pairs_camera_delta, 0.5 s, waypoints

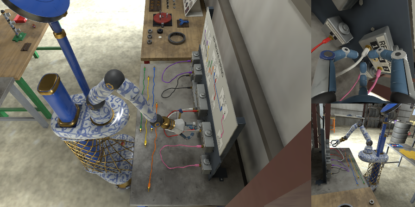R 228 159 1229, 89 26 37, 24 43 -87, 27, tips 0 -22 133, 19 11 133, -19 11 132. Base. Camera 1305, -3 -59 -81

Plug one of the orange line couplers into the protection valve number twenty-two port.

position x=-61 y=-34 z=-2 rotation rx=-0.6 ry=-7.2 rz=-4.2 grip=+1 thumb thumb_x=+0 thumb_y=+0 thumb_z=+0 index index_x=+0 index_y=+0 index_z=+0 middle middle_x=-1 middle_y=+0 middle_z=+1 | base forward=+0 left=+0 turn_left=+0.0
